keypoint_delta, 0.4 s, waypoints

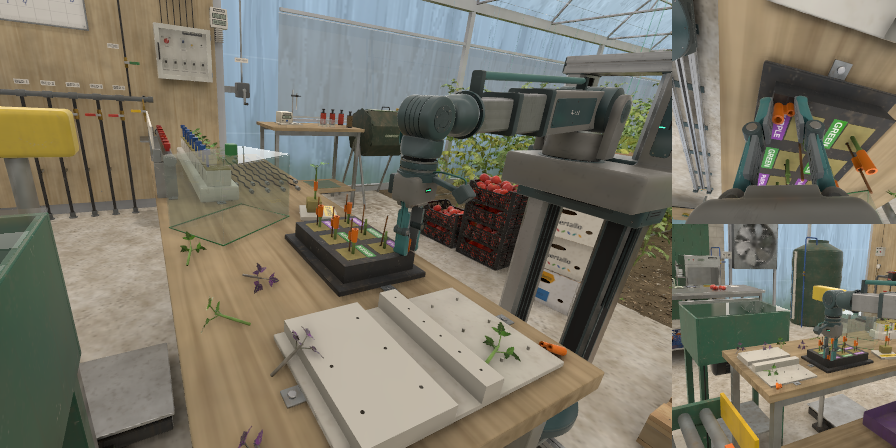R 151 252 591, 0 100 -1, -71 0 -71, 22. Camera 1174, 2 35 94, 100 -7 0

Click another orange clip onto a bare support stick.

R500460500503500488497500512
